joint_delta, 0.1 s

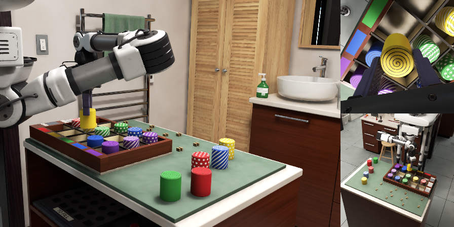R joints 43 109 -73 130 115 -90 130, 546 153 160, 0 -1 -100, 65 76 0, 47. Torso joints 621. Base. Camera -63 -834 405, 70 69 -22, 71 -71 3

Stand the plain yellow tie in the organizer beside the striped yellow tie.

R394489483463481493566498 B500500500
